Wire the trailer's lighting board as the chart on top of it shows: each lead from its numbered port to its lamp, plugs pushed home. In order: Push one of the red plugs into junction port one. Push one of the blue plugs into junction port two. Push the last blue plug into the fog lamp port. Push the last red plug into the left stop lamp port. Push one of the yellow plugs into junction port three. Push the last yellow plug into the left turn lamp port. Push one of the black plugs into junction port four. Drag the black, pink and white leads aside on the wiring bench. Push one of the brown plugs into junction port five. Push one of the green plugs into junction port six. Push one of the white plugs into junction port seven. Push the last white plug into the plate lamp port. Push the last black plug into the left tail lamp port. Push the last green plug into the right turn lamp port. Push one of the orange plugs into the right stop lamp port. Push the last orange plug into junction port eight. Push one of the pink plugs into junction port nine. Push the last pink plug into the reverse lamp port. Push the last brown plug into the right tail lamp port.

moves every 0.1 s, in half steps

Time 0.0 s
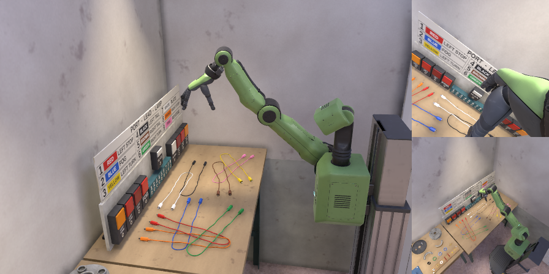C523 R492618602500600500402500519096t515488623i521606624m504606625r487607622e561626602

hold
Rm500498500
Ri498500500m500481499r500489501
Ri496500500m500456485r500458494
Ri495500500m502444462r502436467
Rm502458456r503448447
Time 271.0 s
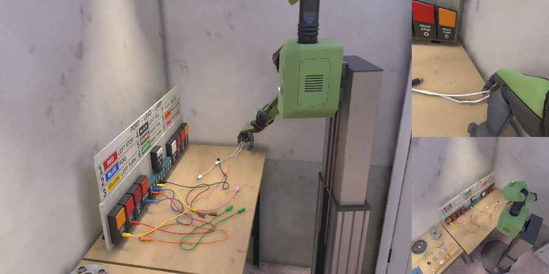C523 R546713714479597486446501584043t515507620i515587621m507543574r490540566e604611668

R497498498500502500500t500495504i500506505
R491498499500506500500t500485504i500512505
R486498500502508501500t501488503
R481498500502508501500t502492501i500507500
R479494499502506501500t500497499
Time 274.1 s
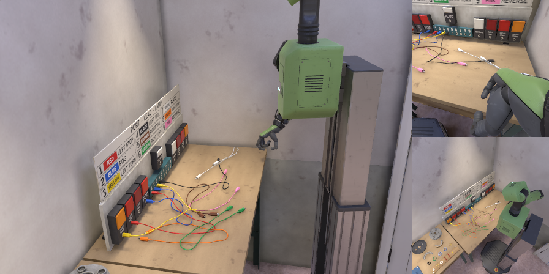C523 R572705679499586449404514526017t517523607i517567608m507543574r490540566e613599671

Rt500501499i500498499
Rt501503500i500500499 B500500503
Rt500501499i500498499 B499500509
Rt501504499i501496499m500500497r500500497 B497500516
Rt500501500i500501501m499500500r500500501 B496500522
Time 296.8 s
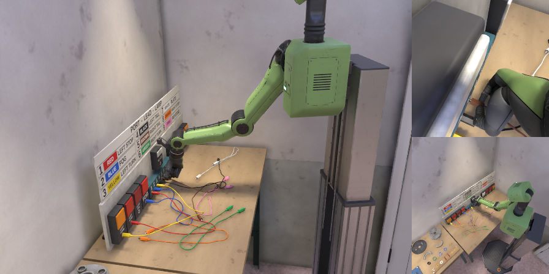C523 R450713625462583459519550584001t517534607i519555609m507545562r490544556e535642616

R478490505
R478490505
R475490506
hold
hold
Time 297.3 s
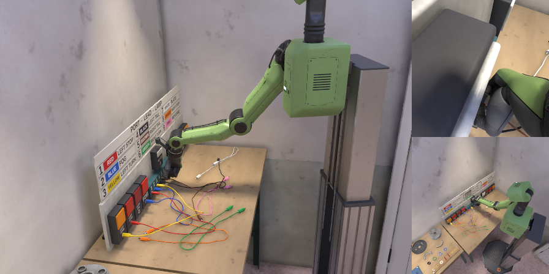C523 R449712626462583459520550584001t516534607i518556609m507545562r490544556e533641616

hold
R492496502t502512494i502488493
R500500500500500500500t501500500i500499500
Rt499498500i499501500
R498496499t499497500i497502499
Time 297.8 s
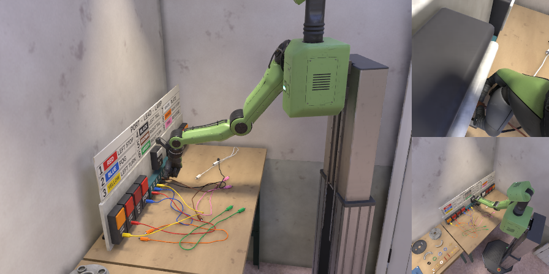C523 R449712626462583459520550584002t516534607i520556610m507545562r490544556e534641616

R510490504503500499500t500496500i499504499
R521478508t500493501i498510499m500499503r500499502
R533460516506500499500t501495500i498510499m500499506r500499505
R544446523508500498500t501498500i499506499r500499505
R553436536512500500500t501500499m500500506r500499505
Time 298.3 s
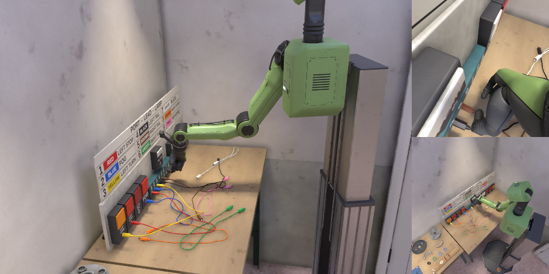C523 R455704629463585463520546587014t517527607i517567608m507544567r490542560e543645619

R557432548516500505500m500500506r500499505
R553438562519500507500m500499505r500498504
R549444573521498508500r500499503
R543450579524496508500r500499502
R540456584525496509500m500500501
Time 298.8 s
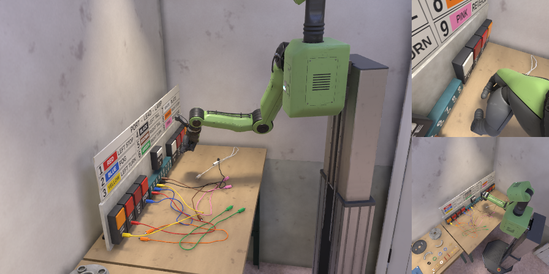C523 R469688648457588479516530594013t517527606i517567608m507543574r490540565e560647635

R537460584525494506500
R534462578524494503500
R528468565522494499500
R523476550517496499500
R512486529510498499500
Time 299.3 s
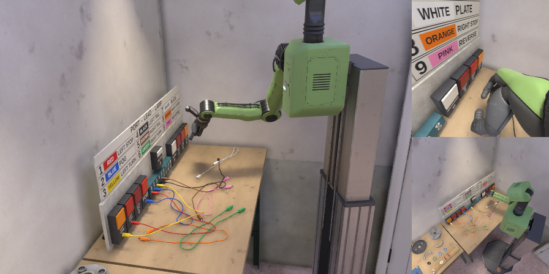C523 R478679667456589496511510599013t517527606i517567608m507543574r490540566e570640651

hold
hold
hold
B499500502
B496500508
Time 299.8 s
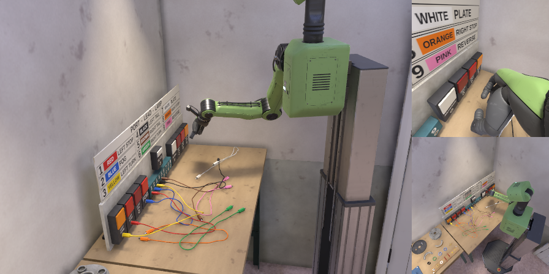C523 R478678669456590497511509599013t517527606i517567608m507543574r490540566e571639652

B493500516
B489500525
B485500533
B481499541
R501498498 B477499548
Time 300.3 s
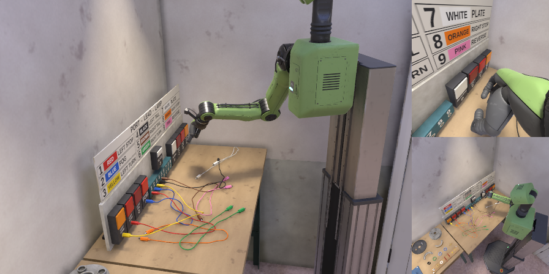C523 R474678656456590492500509600013t517527606i517567608m507543574r490540566e568639649

B474499554
R501500498 B472499560
B470498567
B467498572
B465498574
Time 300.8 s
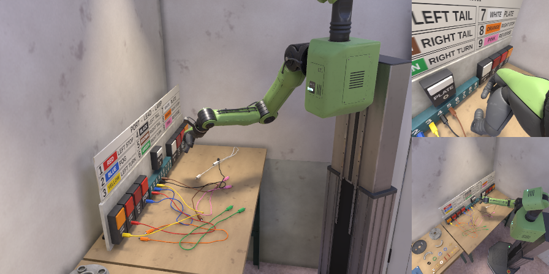C523 R470678625460590482476509597013t517527606i517567608m507543574r490540566e563639641

R500498500 B464497577
R500498500500498500500 B463497580
B463497579
R500502500500500500500 B463497580
B463497580
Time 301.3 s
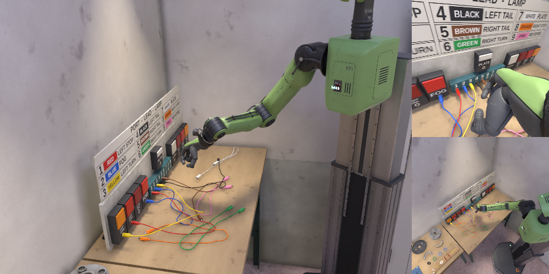C523 R477678586467590470448509585013t517527606i517567608m507543574r490540566e560639630

B464497578
B465497575
B466497572
R500500500 B468498567
B471498562
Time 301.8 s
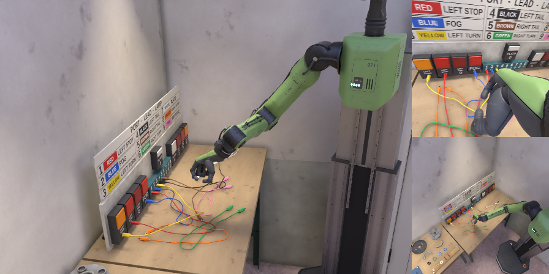C523 R493678554477590462426509566013t517527606i517567608m507543574r490540566e561639619

B474498557
B477498551
B480498543
R500500500 B483499535
R499500502 B486499528
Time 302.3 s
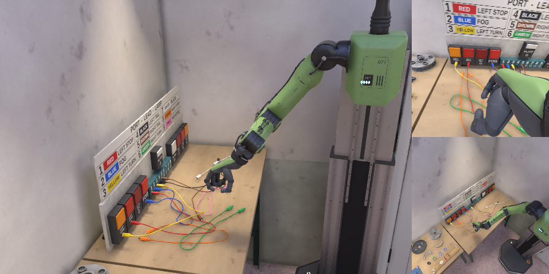C523 R508678536484590459415509552013t517527606i517567608m507543574r490540566e563639613

B490499521
B495499513
R500502500 B498499508
B498499516
R499500497 B495499533
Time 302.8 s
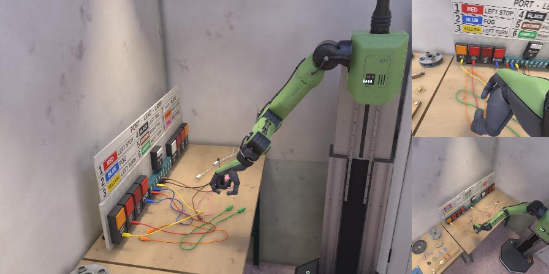C523 R513678531486590458412509547013t517527606i517567608m507543574r490540566e563639611

B493499549
B491499555
R503498499 B491499552
B493499542
B497499525
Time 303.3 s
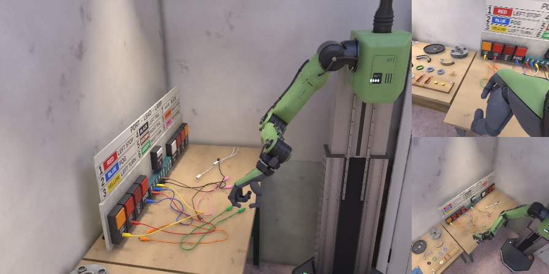C523 R531678509494590456405509529013t517527606i517567608m507543574r490540566e565639597

R499502502
R499502502
hold
hold
hold
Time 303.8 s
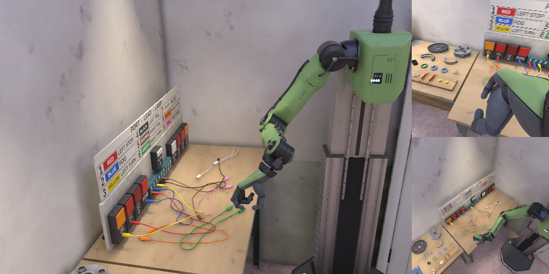C523 R532678508495590456404509528013t517527606i517567608m507543574r490540566e565639596

R500502500 B500500500
R500512500e500512500
R500526500e500528500
R500538500e500538500
R501548498e503542499
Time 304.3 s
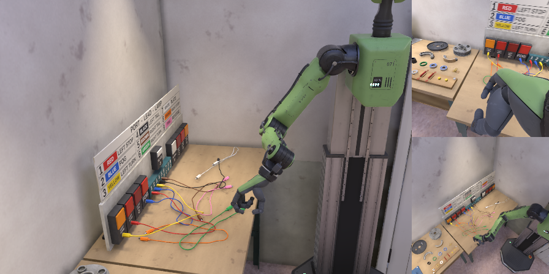C523 R531683508495590456404509528013t517527606i517567608m507543574r490540566e565644596

R503552499e503544499
R502548501e502544501
R500542500e500542500
R500540500e500542500
R501542498e500542500
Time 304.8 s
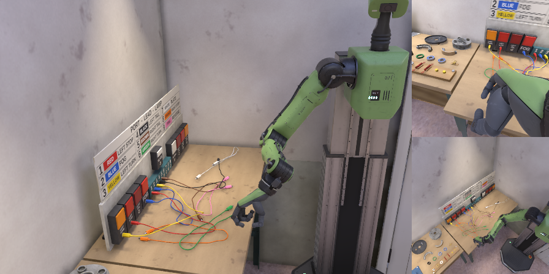C523 R532696508496590456404509528013t517527606i517567608m507543574r490540566e565656596

R501546498e500544500
R501544498e500544500
R500542500e500542500
R500536500e498540499
R500526500e497534498
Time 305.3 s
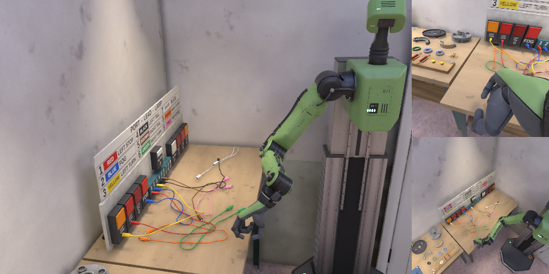C523 R532708508495590456404509528013t517527606i517567608m507543574r490540566e565669596

Re498518499
hold
hold
hold
hold
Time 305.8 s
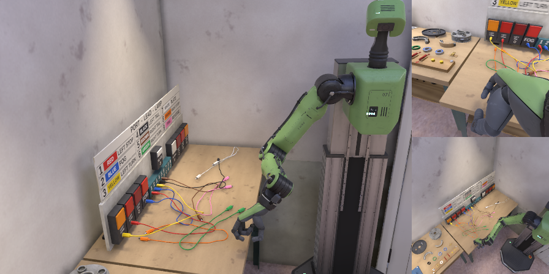C523 R531709507495590456404509528013t517527606i517567608m507543574r490540566e565670596

R478498510508502505500
R450494520516504508500
R424492528524508510500
R405490535529512511500
R400488539529512511500
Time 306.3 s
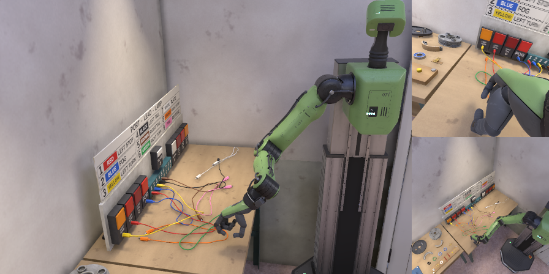C523 R513708515486596475406495535013t517527606i517567608m507543574r490540566e559666592

R401488542526514507500
R400492543525516506500
R403502545521514501500
R424522535513508499500
R446536523505504496500
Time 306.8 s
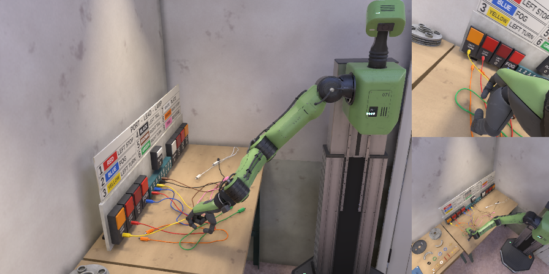C523 R489711526483598494411487543013t517527606i517567608m507543574r490540566e554659585

R473538509499500497500
R494532499496498500500
R499518497496498500500
hold
hold
R503500499
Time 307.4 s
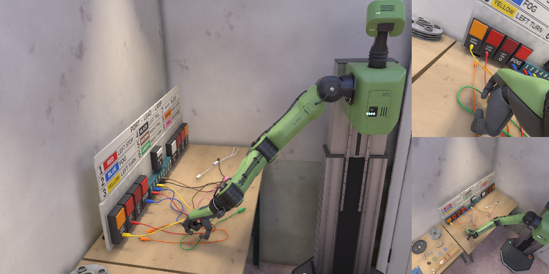C523 R486716526485599492410490543013t517527606i517567608m507543574r490540566e554659582

hold
hold
R496498491501500498500t500502499i500498499
R492500483500500496500t501508497i501492496m500500498r500500498
R490504478497500493500t500503499i500498499m499500500r500500499
R493512474497500493500t501508497i501493497m500500498r500500498
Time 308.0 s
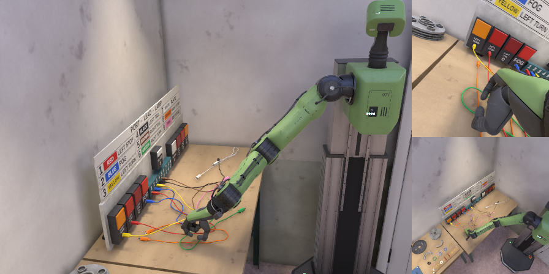C523 R485717523488599491410493543006t518532605i518562606m506543573r490540565e555658578

R495520482496496495500t500499502i500501502m500500501r500500501
R496526491496494500500t500501500i500497500m500501500r500500501
R499526497494494501500t500506498i501492498m500500498r500501498
R500522500493494503500t500498501i500501501m500500501r500500501
R500516500t500497502
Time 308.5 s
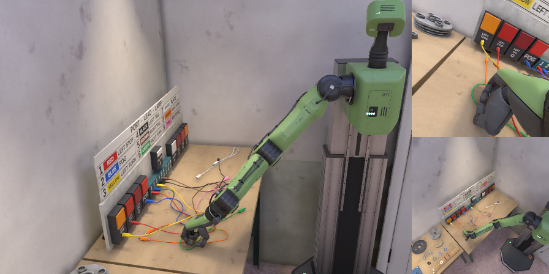C523 R484723520490599486408496539000t518536604i519557605m506543572r490541564e556659575

R500510500497496501500
R500506500
hold
hold
R500504500t500504500i500495500
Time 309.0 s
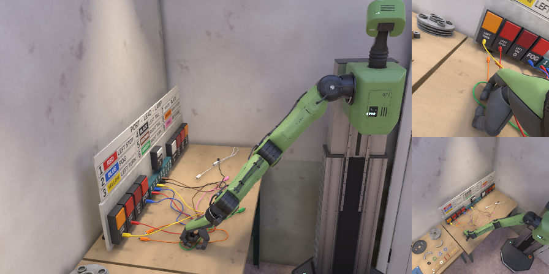C523 R484724520490598485407496537006t517532606i518562608m506543574r490540566e557659575

R500506500
Ri500495500
Rt500502501i501495500
Ri501495500
Rt500498501i501495500
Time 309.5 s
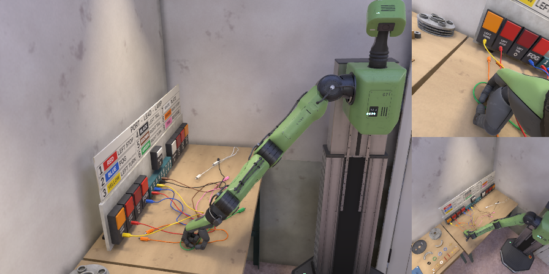C523 R484724519490598484407497537000t518536605i519554608m506543574r490540566e557659575

Rt500496501i500495500
Ri500496499
R501504503i501496499
Rt500500501i500499500
Rt500503499i500497498m500500498r500500498
R502502501t500507498i501495496m500500497r500500497
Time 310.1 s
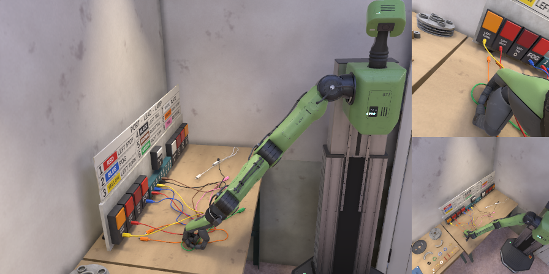C523 R484725519490598485407497537000t518535605i519550607m507543573r490540565e557659575

R502494501502502501500t500508498i501493496m500500497
R503482502503506499500i501493496m500500497r500500497
R509470494505512496500m500500497r500500497
R518460486505516492500t500505498i499495497m500500497
R528454478504516493500t500503499i499496498m500500497r500500497
